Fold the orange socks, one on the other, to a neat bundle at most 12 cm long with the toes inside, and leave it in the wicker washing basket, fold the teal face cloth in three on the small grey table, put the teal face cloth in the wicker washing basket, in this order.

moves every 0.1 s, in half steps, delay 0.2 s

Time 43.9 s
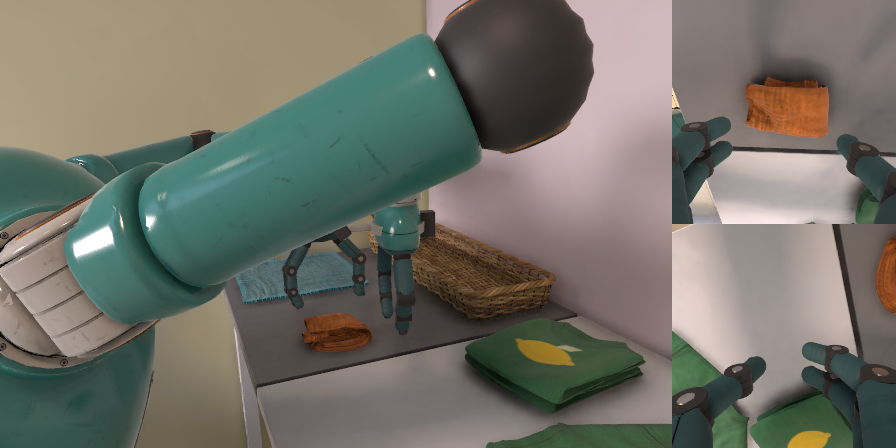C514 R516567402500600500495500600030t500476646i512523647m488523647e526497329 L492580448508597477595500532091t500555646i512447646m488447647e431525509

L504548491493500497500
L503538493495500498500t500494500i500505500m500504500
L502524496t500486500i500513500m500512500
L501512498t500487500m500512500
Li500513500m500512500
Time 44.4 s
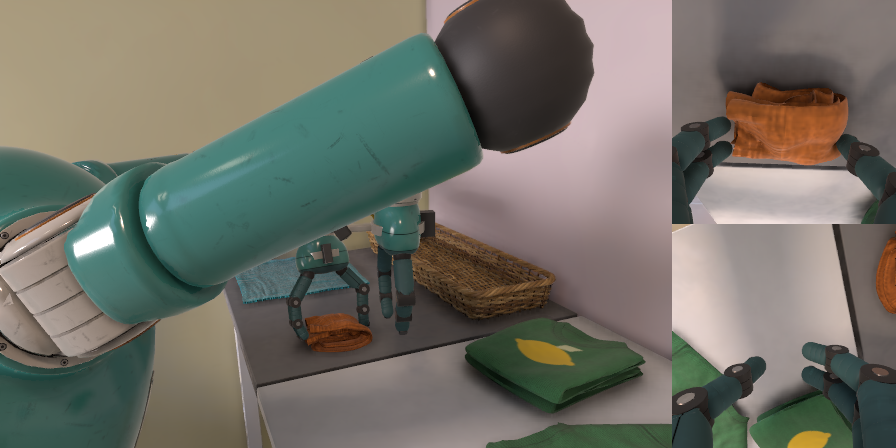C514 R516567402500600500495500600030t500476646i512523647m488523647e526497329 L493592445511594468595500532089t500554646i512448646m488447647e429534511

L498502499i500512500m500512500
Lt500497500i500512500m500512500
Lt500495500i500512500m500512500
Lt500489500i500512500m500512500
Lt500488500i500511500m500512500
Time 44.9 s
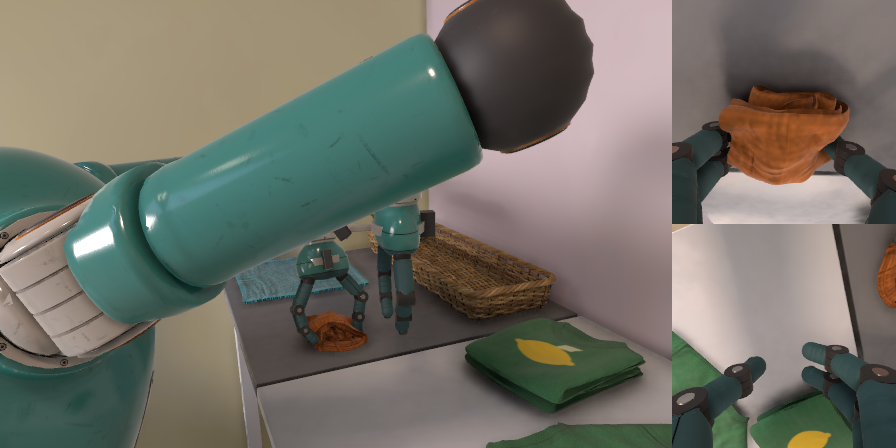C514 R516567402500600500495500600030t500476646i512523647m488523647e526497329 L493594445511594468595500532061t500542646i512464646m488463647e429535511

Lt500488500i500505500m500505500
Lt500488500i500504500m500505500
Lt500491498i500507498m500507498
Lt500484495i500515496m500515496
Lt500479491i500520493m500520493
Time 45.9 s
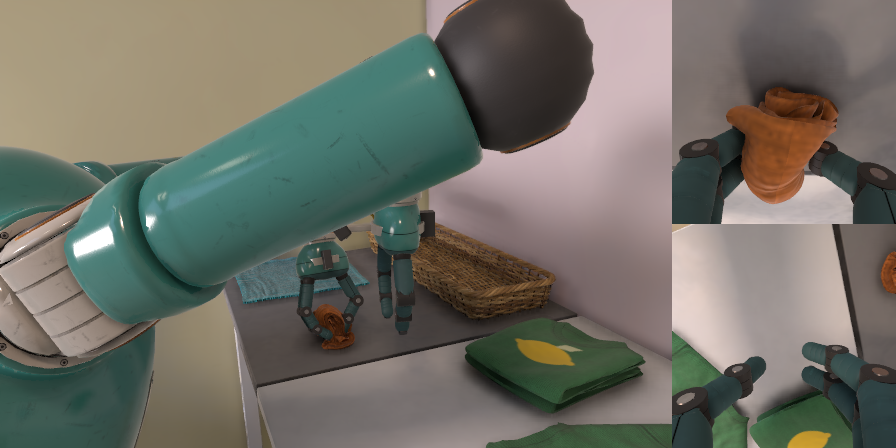C514 R516567402500600500495500600030t500476646i512523647m488523647e526497329 L493594445511594468595500532013t500517643i512488644m488487645e429535511

Lt500504501i500498501
hold
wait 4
R499500502500496500500 L502492501
R497500503500492500500 L503480503
R493500506502486501500 L504464506
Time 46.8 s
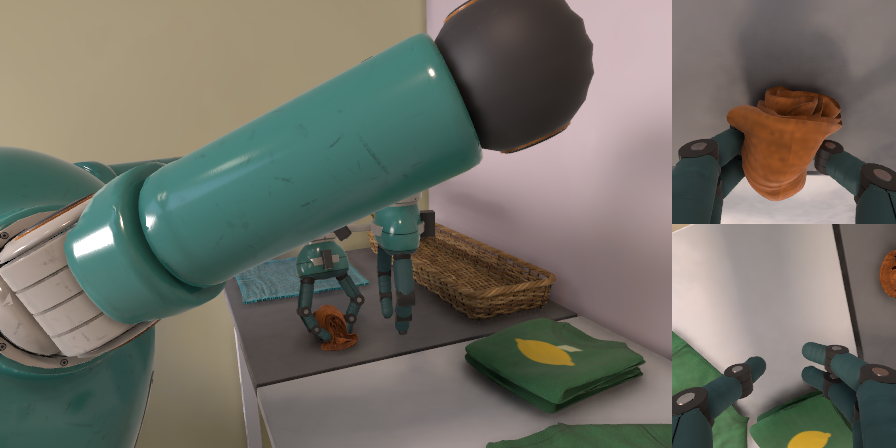C514 R516567402500600500495500600030t500476646i512523647m488523647e526497329 L493594445511594468595500532021t500523645i512485646m488485646e429535511

R491502509503480499500 L505450509498498499500
R490502513503476499500 L510440518500492500500
R487502514503474499500 L515436529502486501500
R487502514503472499500 L525436546502478501500
R487502514503472499500 L534444560500470500500
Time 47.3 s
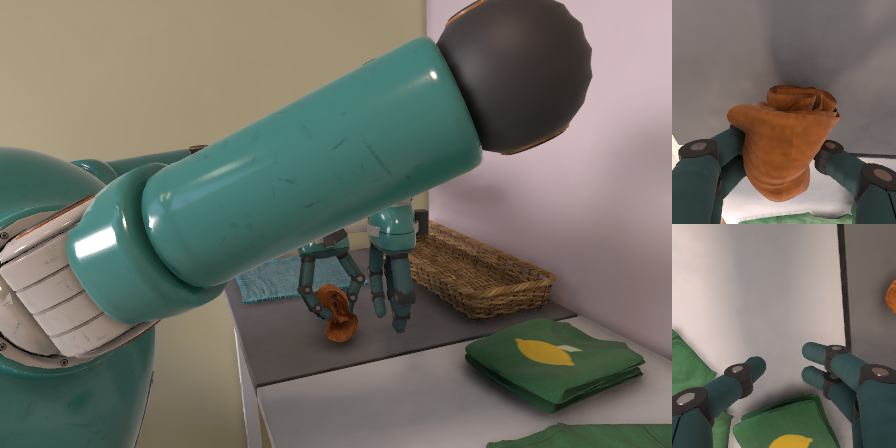C514 R514567404500600501480499598030t500476646i512523647m488523647e526497330 L494583448512594468594500535022t500523645i512485646m488485646e428530511

R486500516503472499500 L543456570501464498500e490470502
R486500516502470501500 L548468579503462497500
R487502514502470501500e501496513 L550480584503460497500
R489502515503472499500 L551490587502460495500
R489502515503472499500 L553494588503460493500
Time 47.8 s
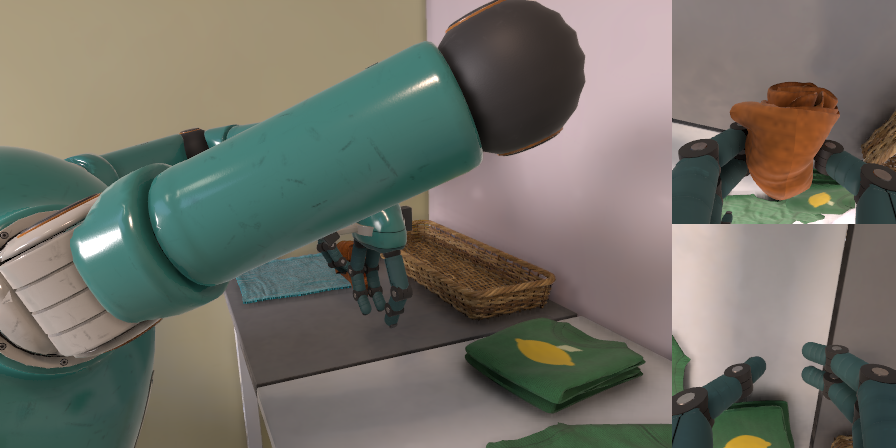C514 R511568408500600503455497589030t500476646i512523647m488523647e527498334 L504570464521594474580499559022t500523645i512485646m488485646e425522512

R487502514503472499500 L552496589503460493500
R487502514503472499500 L554496588503460493500
R487502514503472499500 L553496586503458493500
R487502514503472499500 L550496584503458493500
R487500514504472500500 L546498582503456493500
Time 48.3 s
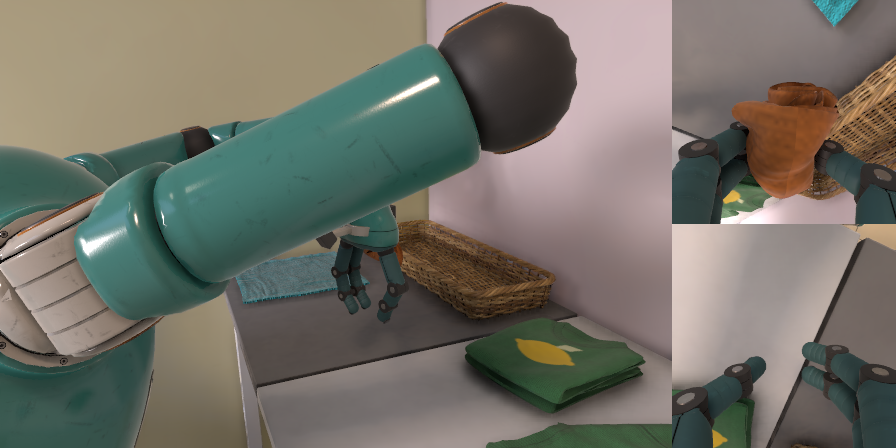C514 R507568412500600505433496574030t500476646i512523647m488523647e527498338 L519568489533593486553494585022t500523645i512485646m488485646e427522512

R486500516504472500500 L539502579501454492500
R489502515502472501500 L531504578501450492500
R489502515502472501500e499500517 L524506572501446492500
R487502514503470499500e498496514 L519508570500444491500
R487500514503470499500 L517508569500444489500
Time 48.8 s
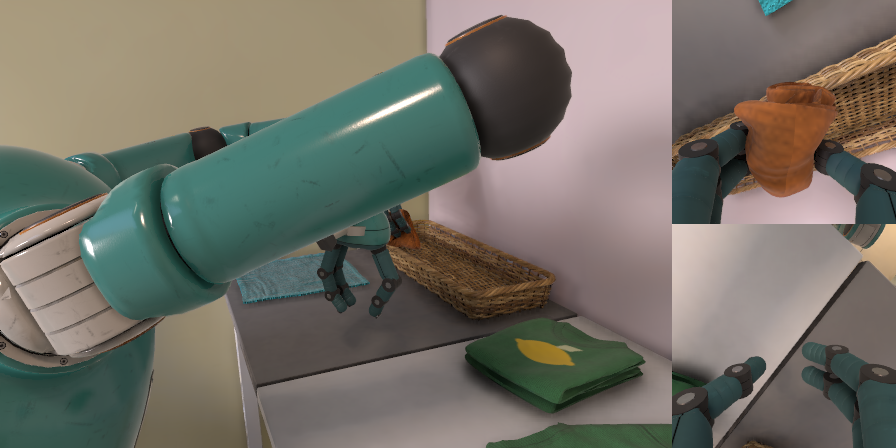C514 R504569416499600508417495556030t500476646i512523647m488523647e528500341 L529568509541591502517490598022t500523645i512485646m488485646e432522509

R486502516503472499500 L518510567500446489500
R487504518503474499500 L518516563501450492500
R488504521503476499500 L518524557500456496500
R488504527504480500500 L517534545500466496500
R486506535504484500500 L516546533499476497500
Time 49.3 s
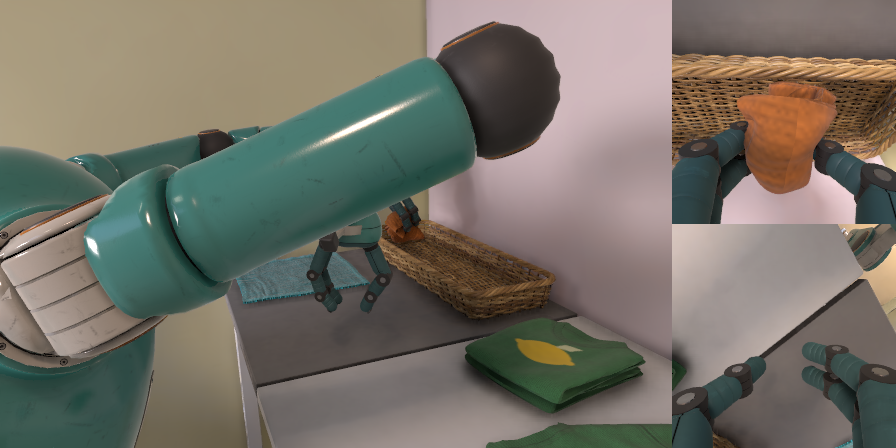C514 R501569420497600509405495531030t500476646i512523647m488523647e528500346 L535570529542588523466491594022t500523645i512485646m488485646e437524505

R487506543504488500500 L512554521
R487508547504490500500 L510556511500496500500
R487508549505490498500e494504543 L508550506t500507502i500491502m500491502
R487508549505492498500e491500544 L505544502t500522502i500473502m500473502
R487508549504492500500e492506542 L504534502t500531500i500464500m500467501
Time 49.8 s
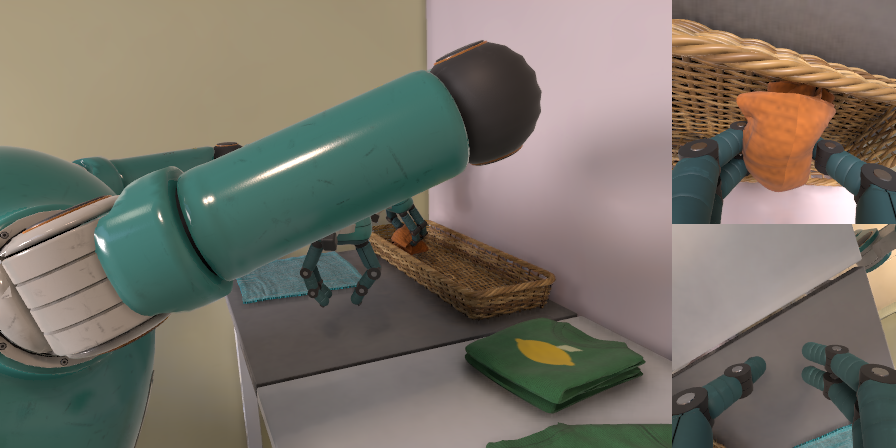C514 R497571430496599512401494515030t500476646i512523647m488523647e528503355 L539583539537587532445493583022t500523645i512485646m488485646e445530499

R487510549504492500500e492510542 L504524502500500500500t500526499i500469499m500471500
R488510550504490500500e491508540 L503518499i500480498m500480498
R488506550505490498500e489506539 Li500489499
R487510547505492498500 L501506498i500492499
R487510549504492500500 Li500492499
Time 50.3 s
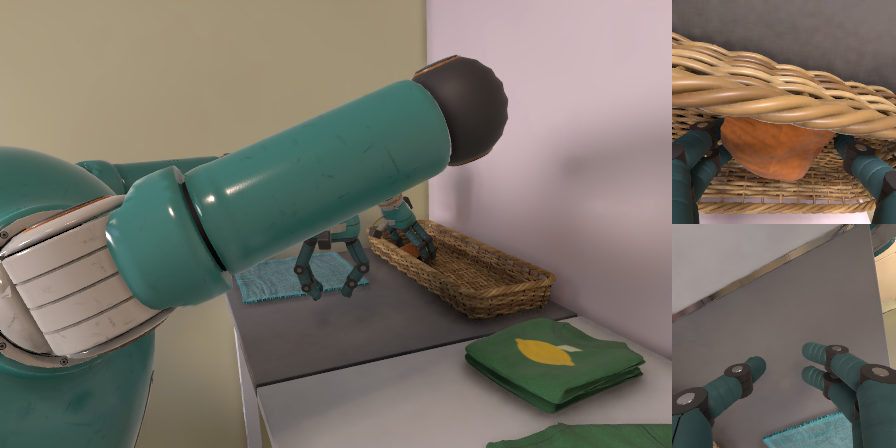C514 R493573444495599516400494506030t500476646i512523647m488523647e526504367 L540591540537587532445493583086t500554646i512451647m488451648e448535497

R488508550506492501500 L502504496i500492499
R488508550506492501500 Li500493499
R487508549505492498500 L502504496
R487510549505490498500 L502502496i500495500
R487510549504490500500e481510537 L502502496i500496500
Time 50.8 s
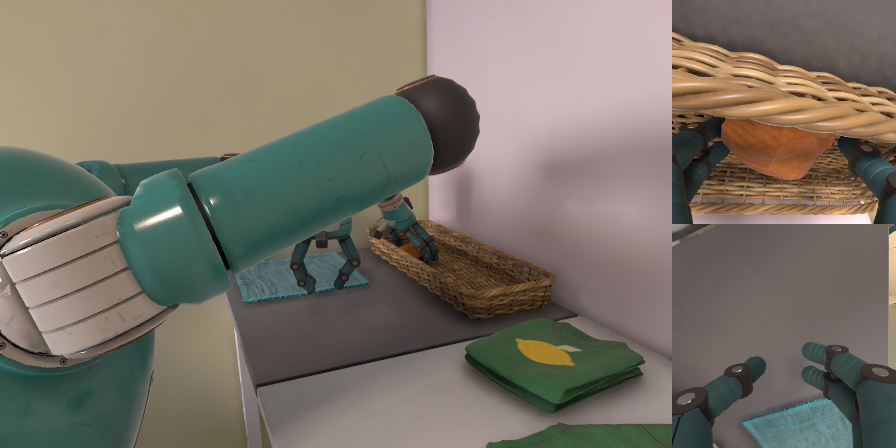C514 R490575457494598520400495498030t500476646i512523647m488523647e522508378 L540591539538587532445494583094t500556646i512445646m488445647e448535497

R488508550504492500500e480508535
R488508550505492498500e478508534 L502502496i500499500
R488510550505492498500 Le504498500
R487508549504492500500 L501502498i500500501
R488506550506492501500 L501500498
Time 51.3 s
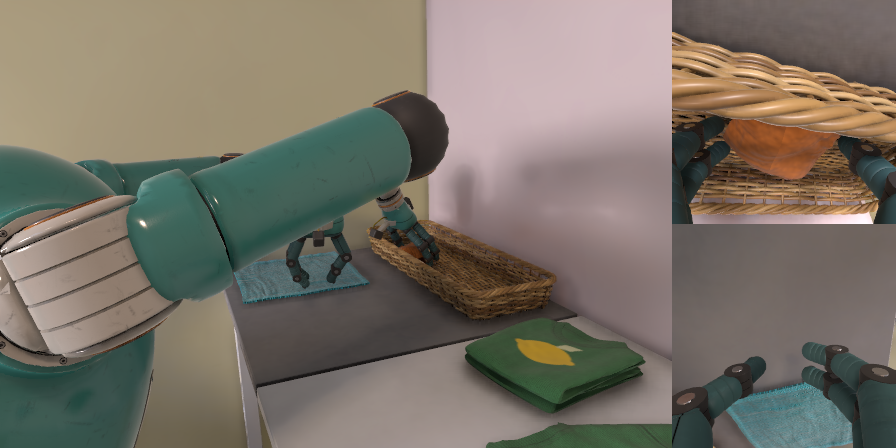C514 R486578471494597523401496489030t500476646i512523647m488523647e517511388 L540591539538587532445494583095t500556646i512442646m488445647e448535497

R487512547504492500500 L499498497i500503500
R487508549505490498500 L497490497i500503500
R487508549505490498500 L494476493i500503500
R488508550505492498500 L491466491
R488508550504492500500 L487456490
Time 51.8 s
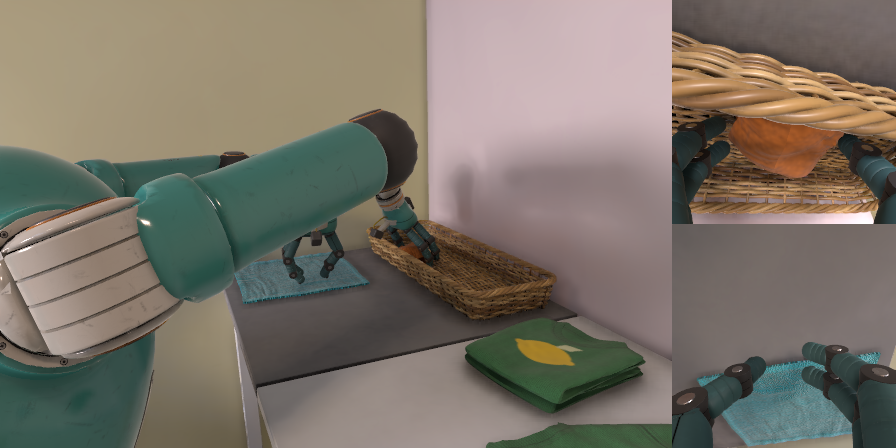C514 R483580483492596526402497482030t500476646i512523647m488523647e510516398 L540591538537587532445493583095t500556646i512443647m488445647e447534497

R487508547506492501500 L486448487
R489508543505492498500 L486446487
R492506538505494498500 L485450489
R492504527503496499500 L488462492
R494502517502498501500 L494476495
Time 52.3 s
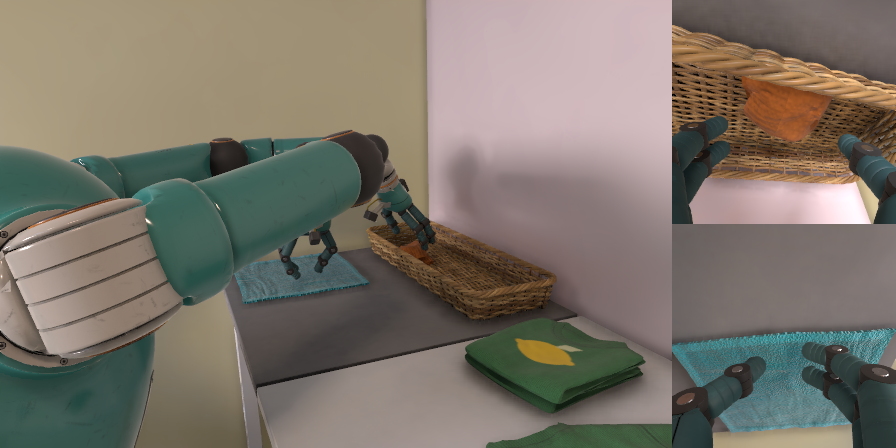C514 R480582496490595529404498474030t500476646i512523647m488523647e501522407 L537580535537587532445493583094t500556646i512445647m488445647e442527502

R499502508502498501500
hold
hold
hold
hold
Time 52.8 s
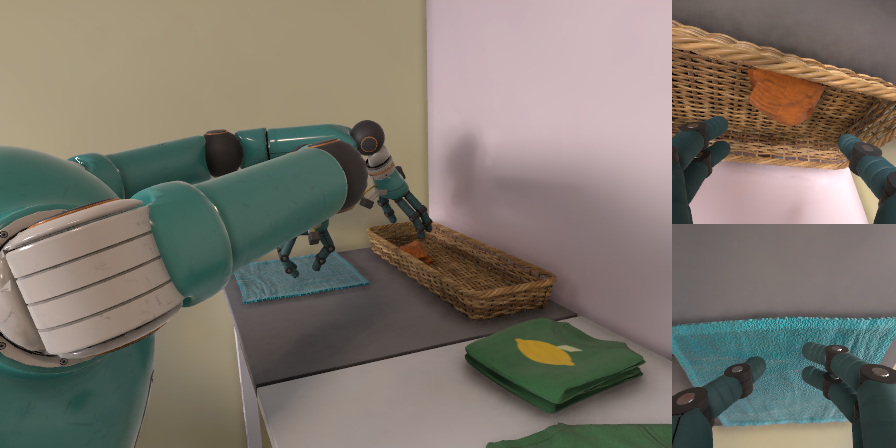C514 R478583501489595531405499470030t500476646i512523647m488523647e497524410 L535572533537587532445493583094t500556646i512445647m488445647e440524503

R499510506500502500500 L500500500
R500522515
R499536522500504500500
R499542522
R498538514
R499528508501502498500
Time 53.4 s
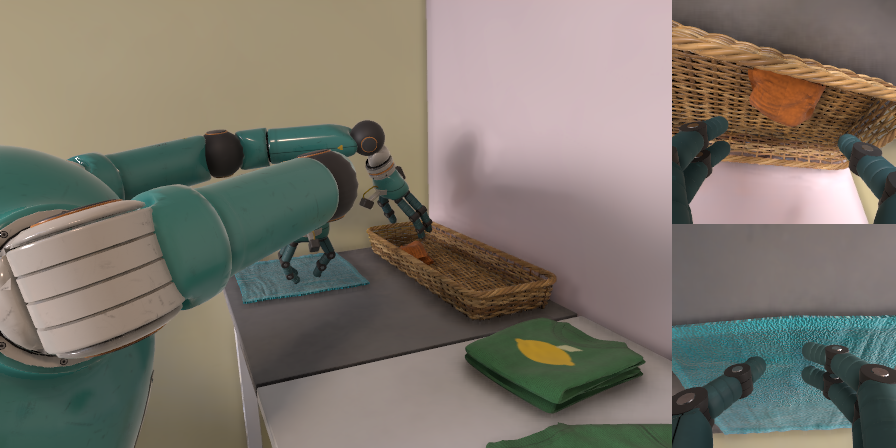C514 R478589505490595531404499472030t500476646i512523647m488523647e494527412 L535573534537587532445493583094t500556646i512445647m488445647e440524503

R501514503
R500504500500500500500
hold
hold
R504504491 L495500496501506503500t500497500i500504500m500504500
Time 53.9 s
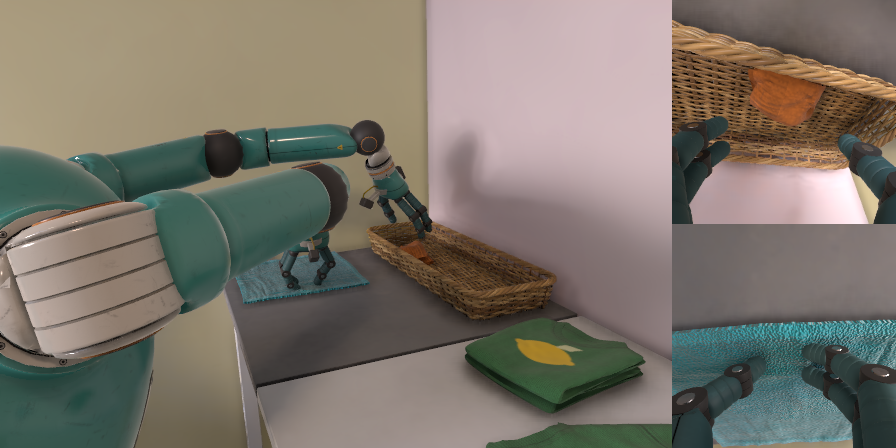C514 R478593506490594531404499473030t500476646i512523647m488523647e490531414 L535572533537587532445493583094t500556646i512445647m488445647e440524503

R506504481 L492498490501512507500t500489500i500512500m500512500
R512504464 L486498483503522512500m500512500
R516504450 L483498475505532518500t500491500i500512500m500512500
R523504436e569480450 L476498470508540521500t500495500i500512500m500512500
R524504427 L474496466507546523500t500496500i500512500m500512500
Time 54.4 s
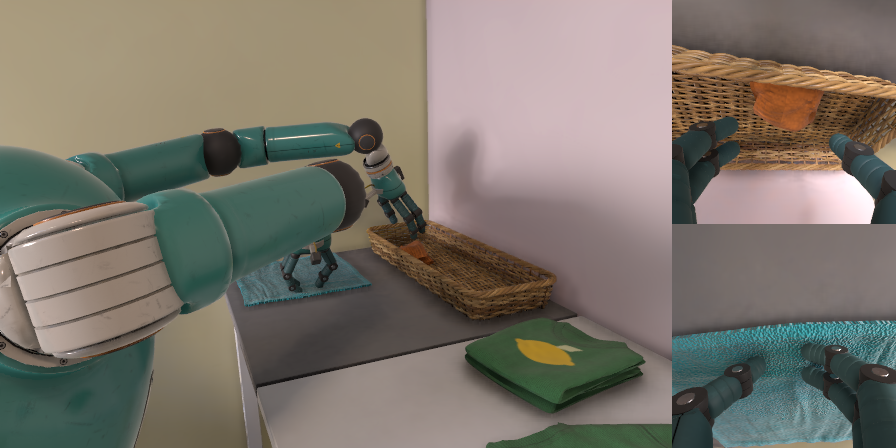C514 R480593501490594531404499473030t500476646i512523647m488523647e496530411 L533572531535589529456488589075t500547646i512455647m488455647e439523504

R524504423 L471496463506548525500t500495500i500512500m500512500
R524506423 L472498461508548526500t500493500i500512500m500512500
R524504423 L471496463508548526500t500489500i500511500m500510500
R524504423e547484440 L467496461506546525500t500488500i500505500m500505500
R524504423497500501500e542484440 L463500457503546521500t500488500i500504500m500504500
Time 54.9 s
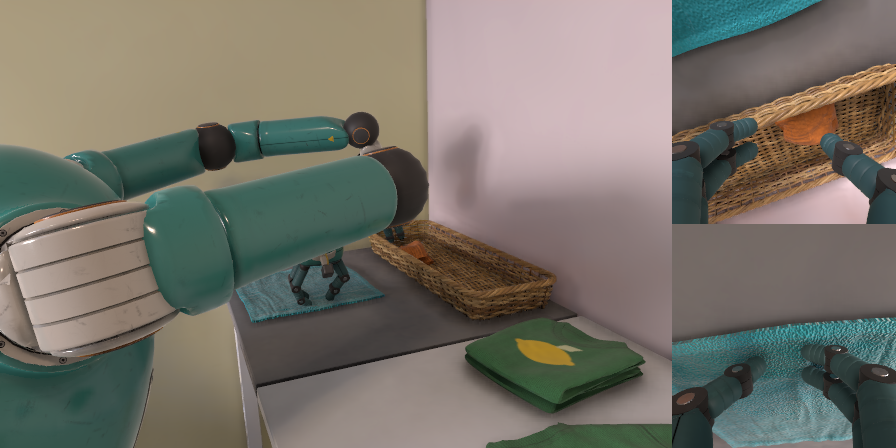C514 R485593485490594532404499473030t500476646i512522646m488523647e513526396 L526572522527594523497477597054t500540646i512469647m488470647e436520506

R525504426e539490439 L455504453502544521500t500497499i500504499m500504499e478490510
R524504427e534492439 L450504451499540517500t500491497i500510498m500509498
R524504427e530490439 L447504447498540514500t500497499i500502499m500502499
R521504428e527488435 L442510445498540514500t500490498i500505499m500505499
R521504428i500502501 L442506445496538514500t500500501i500496501m500496501
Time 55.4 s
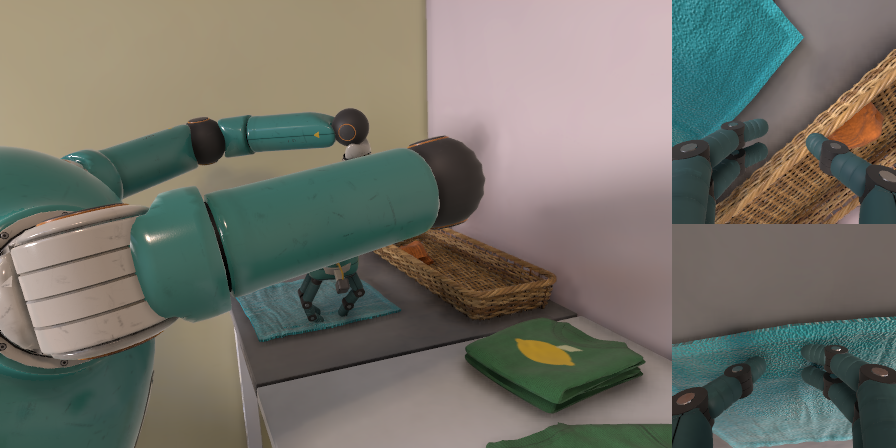C514 R491593465490594532404499473030t500476646i512523647m488523647e525522379 L515571509517597517541477588032t500528645i512479646m488479646e431518508

R521504428 L442510445496538514500
R522504431 L443512448496538514500
R520504437 L449506453497534512500
R518504447 L457506459497528512500
R513504462 L469506471499520508500
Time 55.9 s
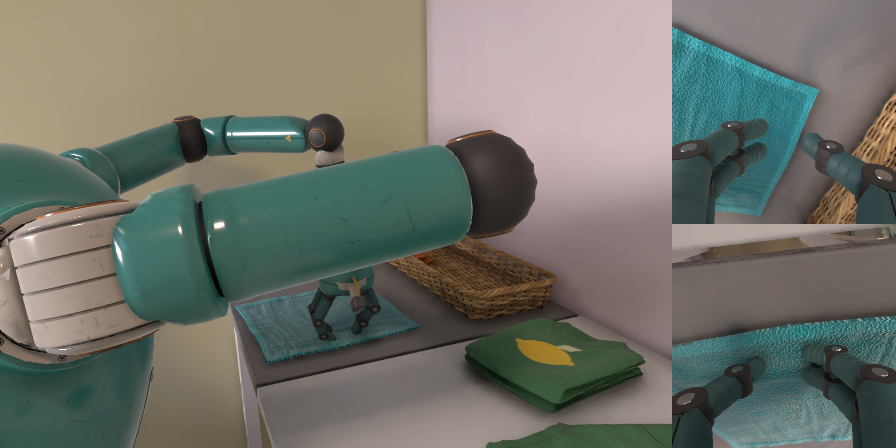C514 R497593447490594532404499473030t500476646i512523647m488523647e531520361 L499574494510599510572486568029t500524645i512478646m488478646e423516513

R509504475 L481504483499514506500
R504504486 L491502491
hold
Ri500502501
hold
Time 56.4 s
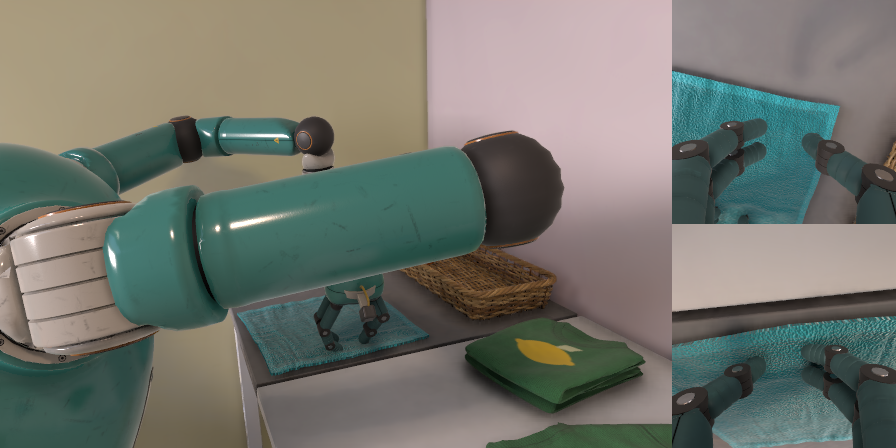C514 R500593438490594531404499473030t500476646i512523647m488523647e533520352 L491575487505600507584492554030t500524645i512478646m488477646e421516513

R501502498
R500496500495498498500
R499490502489498495500 L500500500
R495478506481496494500i500502500 L495502498500504500500
R488468508477496492500i500500499 L485506493497508501500
R477466507474498490500e476460564 L472516485497516503500e491502505
R467470505474500490500i500499500e471462568 L458526477496524505500
